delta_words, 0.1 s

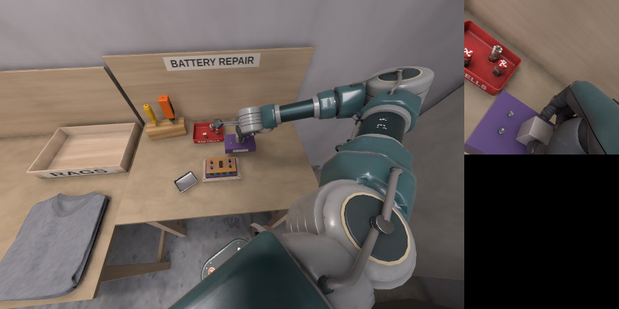R 33 529 451, 0 100 0, -8 0 100, 12, tips 15 27 124, 16 64 125, 7 44 67, -10 41 59, -21 39 54. Base. Head -35 56. Camera 649, 0 83 55, 100 0 0

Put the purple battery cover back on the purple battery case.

R left 37 up 29 near 46 tipaway 0 close 12t501514496i502487496m500500498r500501498l500501498 B500500500 E501500
